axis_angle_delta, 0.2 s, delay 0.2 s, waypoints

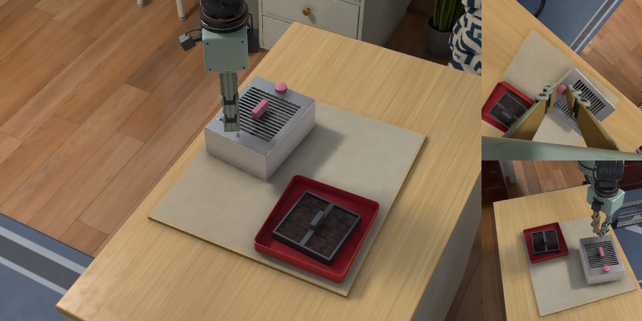R 803 -282 950, 0 0 -100, 85 53 0, 26. Camera -131 -905 2001, 58 37 -73, 50 -86 -5

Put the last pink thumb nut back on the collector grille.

position: 0.3 -0.5 -0.8; rotation: -0.56 -0.81 -0.18 0.1; gripper: 2.0
